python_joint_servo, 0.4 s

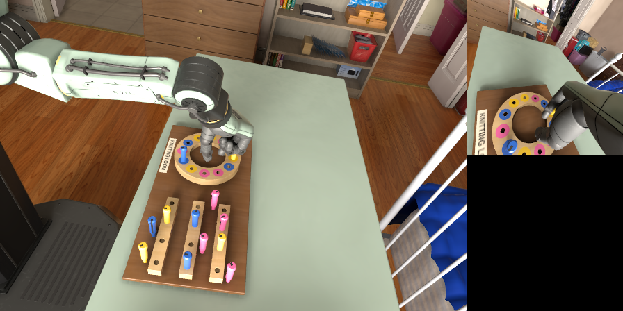R joints 4 6 93 26 -84 -47, 531 67 56, -16 -1 -99, 69 72 -12, 11, tips 20 35 148, 21 77 150, 8 52 90, -14 48 80. Torso joints 746. Camera 573 -466 582, 0 71 -70, 98 13 13
arm.servo_j([0.073, 0.101, 1.625, 0.459, -1.458, -0.827])
arm.gripper.move(0.011)
arm.move_thumb(0.020, 0.035, 0.148)
arm.move_index(0.021, 0.077, 0.150)
arm.move_middle(0.008, 0.052, 0.090)
arm.move_ring(-0.014, 0.048, 0.080)
torso.move(0.746)

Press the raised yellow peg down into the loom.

arm.servo_j([0.067, 0.107, 1.623, 0.445, -1.479, -0.812])
arm.move_index(0.021, 0.078, 0.150)
arm.move_middle(0.007, 0.053, 0.090)
